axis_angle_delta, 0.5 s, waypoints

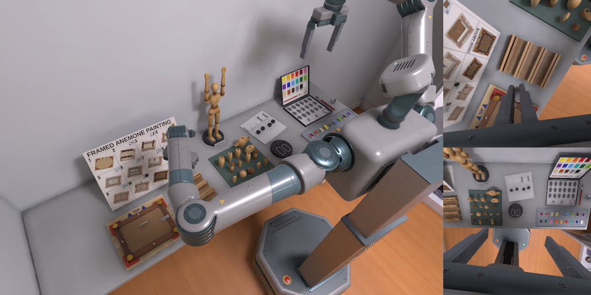R 442 -22 601, 0 0 -100, 0 -100 0, 128. L 387 594 187, 0 -1 -100, -73 -68 0, 11. Base. Camera -229 780 1132, 56 -33 -76, -46 -89 5

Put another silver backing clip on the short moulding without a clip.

right position: 0.0 0.0 0.0
left position: -6.1 20.6 -2.1; rotation: 0.01 0.00 -1.00 23.4; gripper: 0.0
base: 0.0 0.0 0.0
